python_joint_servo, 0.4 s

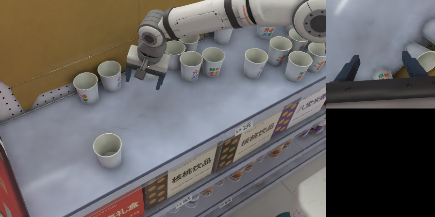R joints -34 42 78 -4 47 78, 637 369 111, 22 8 -97, 65 73 21, 82. Torso joints 588. Camera 16 679 833, 54 -33 -78, -52 -85 0
arm.servo_j([-0.588, 0.730, 1.366, -0.078, 0.819, 1.368])
arm.gripper.move(0.082)
torso.move(0.588)

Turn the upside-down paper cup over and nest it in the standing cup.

arm.servo_j([-0.645, 0.746, 1.440, -0.710, 0.755, 1.709])
